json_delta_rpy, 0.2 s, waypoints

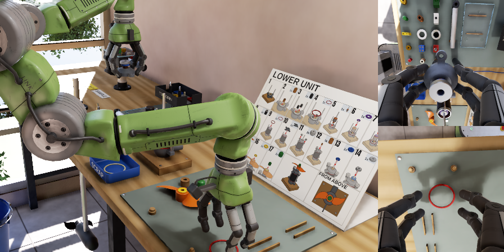R 472 -383 42, 0 0 -100, 0 100 0, 63, tips 19 -39 146, 18 39 147, -18 39 147, -18 -39 147. L 549 238 221, 0 1 -100, 100 1 0, 42, tips 18 29 146, 18 -29 147, -18 -30 147, -18 30 146. Base. Camera 20 -906 555, 52 77 -38, 84 -55 4

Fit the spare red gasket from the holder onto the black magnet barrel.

{"right": {"position": {"x": 2.0, "y": 1.4, "z": -8.8}, "grip": 0.43, "thumb": {"thumb_x": 0.0, "thumb_y": 5.0, "thumb_z": 0.0}, "index": {"index_x": 0.0, "index_y": -5.0, "index_z": 0.0}, "middle": {"middle_x": 0.0, "middle_y": -5.0, "middle_z": 0.0}, "ring": {"ring_x": 0.0, "ring_y": 5.0, "ring_z": 0.0}}, "left": {"position": {"x": 0.0, "y": -0.1, "z": 0.5}, "grip": 0.22, "thumb": {"thumb_x": 0.1, "thumb_y": -8.5, "thumb_z": -1.8}, "index": {"index_x": 1.0, "index_y": 13.0, "index_z": -3.0}, "middle": {"middle_x": 1.0, "middle_y": 14.0, "middle_z": -3.0}, "ring": {"ring_x": 1.0, "ring_y": -13.0, "ring_z": -3.0}}, "base": {"forward": 0.0, "left": -0.2, "turn_left": 0.0}}
